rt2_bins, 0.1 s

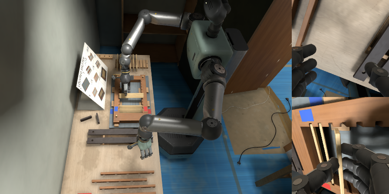R 544 65 89, -3 52 -85, -5 -85 -52, 0, tips 0 -9 144, 23 8 146, 0 8 146, -23 8 147. L 454 506 135, 0 -1 -100, 36 -93 1, 72, tips 0 46 145, 23 -44 147, 0 -44 146, -23 -44 147. Base. Camera 565 969 1289, -11 -58 -81, -99 7 9

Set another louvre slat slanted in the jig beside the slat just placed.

0 128 131 126 129 128 130 255 128 128 128 128 128 128 128 128 128 128 128 128 128 128 128 128 128 128 109 128 128 128 128 128 128 128 128 128 128 128 128 128 128 128
